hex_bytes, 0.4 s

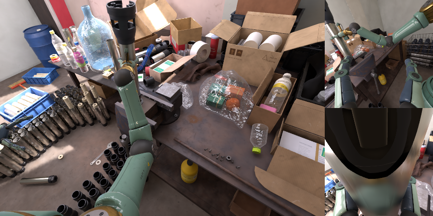R -161 320 629, -5 6 100, 99 10 4, 26, tips 0 -22 95, 0 15 94. L -443 368 297, 99 7 10, 7 35 -93, 83, tips 0 50 96, 0 -49 97. Camera 1425, -6 71 70, 100 8 0

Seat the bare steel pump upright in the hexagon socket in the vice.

7BE8107F9800800800DCE800800800800800800800800800800800800000800800800800800800
